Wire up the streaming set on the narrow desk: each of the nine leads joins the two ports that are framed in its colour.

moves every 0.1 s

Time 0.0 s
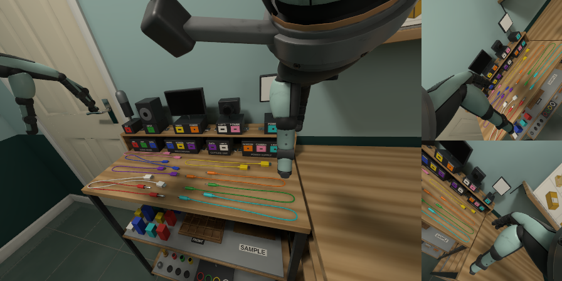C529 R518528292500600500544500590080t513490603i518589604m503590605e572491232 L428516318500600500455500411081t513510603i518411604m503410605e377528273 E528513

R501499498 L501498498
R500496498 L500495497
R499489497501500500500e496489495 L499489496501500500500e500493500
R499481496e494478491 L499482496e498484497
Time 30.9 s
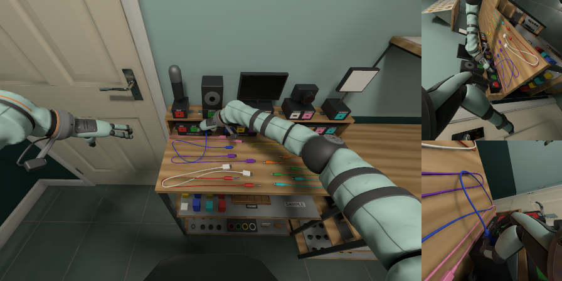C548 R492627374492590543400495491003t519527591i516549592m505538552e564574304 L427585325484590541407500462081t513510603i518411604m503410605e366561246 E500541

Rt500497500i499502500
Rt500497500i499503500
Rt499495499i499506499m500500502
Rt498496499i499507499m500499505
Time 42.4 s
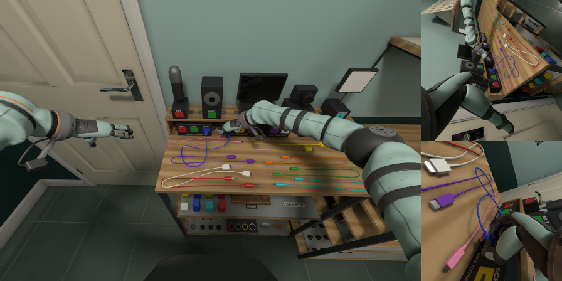C548 R517627372498593538400497501003t515527591i518548592m505538553e584565302 L426585325484590541407500462081t513510603i518411604m503410605e366561246 E500541

Rt504523485i502480484m500500501
R500498500t504526482i503478481
Rt505527481i505476480
R501499501499499500500t504527480
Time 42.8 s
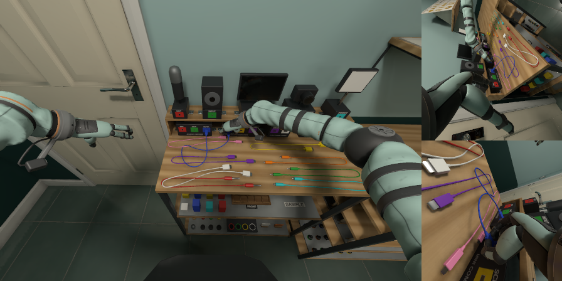C548 R517627372498593538400497500003t516527591i516548592m505538553e584565302 L427585325484590541407500462081t513510603i518411604m503410605e366561246 E500541

R502499502499498500500m500500499
R502499503500498500500
R502499504501498500500
R502499504500498500500
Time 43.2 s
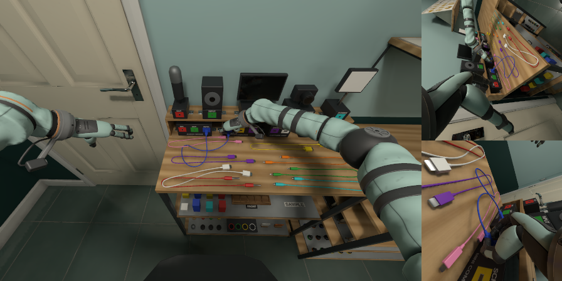C548 R517627373497593537400498497002t518528591i515549592m505538553e582566303 L427585325484590541407500462081t513510603i518411604m503410605e366561247 E500541

R502499505500498500500
R502499505500497500500
R502499505
R502500506
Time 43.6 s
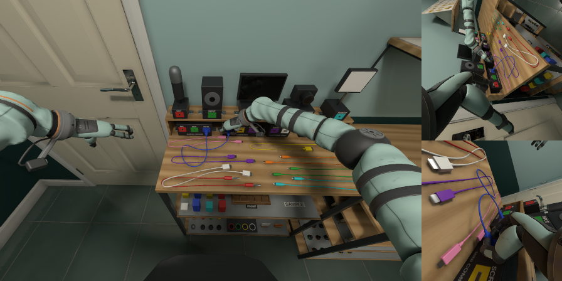C548 R517627374496593536400498493002t519528591i515549592m505538552e580567304 L427585325484590541407500462081t513510603i518411604m503410605e366562247 E500541

R502500506
hold
hold
R501500505
